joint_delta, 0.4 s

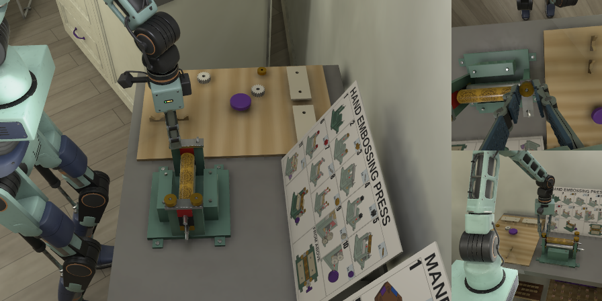R joints -8 24 -33 114 18 46 134, 440 -144 154, 0 0 -100, -19 98 0, 25. Torso joints 419. Base. Camera 575 -965 1046, -1 65 -76, 100 -2 -3

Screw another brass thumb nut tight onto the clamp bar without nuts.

R499500499500501500505515 B500500500
